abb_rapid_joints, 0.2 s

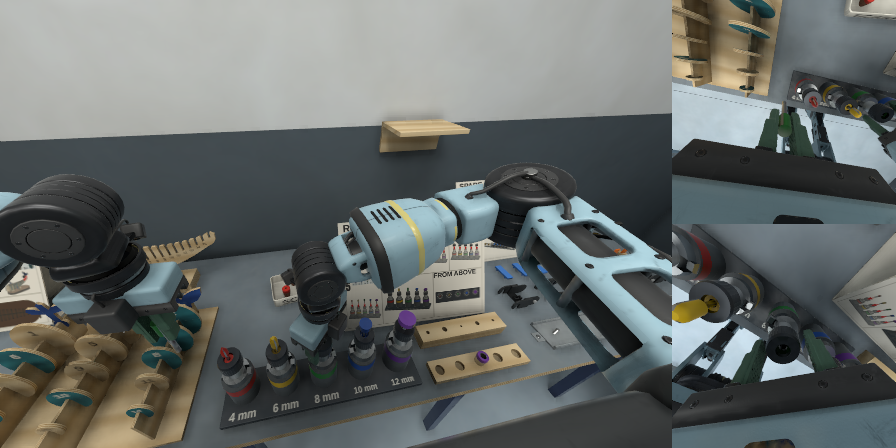R joints 106 18 -106 115 90 -75 -133, 332 -30 149, 1 0 -100, 76 -65 1, 54. L joints 116 53 -95 129 103 -91 75, 330 211 274, 1 1 -100, -2 -100 -1, 15. Torso joints 514. Base. Head -10 36. Camera 104 -16 605, 80 -15 -58, -18 -98 0
T_ROB_R: MoveAbsJ [105.7,17.9,-106.1,115.0,90.2,-74.8,-133.4], vmax, fine, tool0;
T_ROB_R: g_MoveTo 54.1;
T_ROB_L: MoveAbsJ [116.0,52.8,-94.8,128.7,103.3,-91.2,74.6], vmax, fine, tool0;
T_ROB_L: g_MoveTo 14.9;
Set_torso [513.7];
Set_base [0.0,0.0,0.0];
Set_head [-10.3,35.5];

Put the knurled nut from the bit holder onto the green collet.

T_ROB_R: MoveAbsJ [105.3,18.2,-105.6,115.1,89.9,-75.1,-160.5], vmax, fine, tool0;
T_ROB_L: g_MoveTo 0.0;
Set_base [0.1,0.1,0.0];
